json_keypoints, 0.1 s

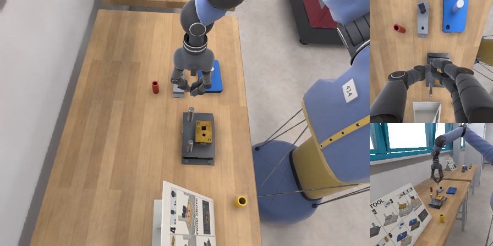R 636 -134 182, -1 -1 -100, -99 14 1, 1, tips 0 -12 176, 15 11 178, -15 11 178. Base. Camera 728 305 801, -8 -45 -89, -99 11 4
{"arm": {"points": [637.6, -133.2, 301.9, 646.5, -135.7, 181.8, 626.2, -132.8, 182.0], "thumb": [0.0, -12.0, 176.3], "index": [15.2, 11.2, 178.1], "middle": [-15.2, 10.9, 178.1]}, "base": [0.0, 0.0, 0.000]}

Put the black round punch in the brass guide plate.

{"arm": {"points": [624.9, -85.1, 301.6, 632.2, -85.7, 181.4, 612.4, -82.9, 181.9], "thumb": [0.0, -4.4, 173.3], "index": [15.2, 6.2, 175.7], "middle": [-15.2, 5.0, 176.0]}}
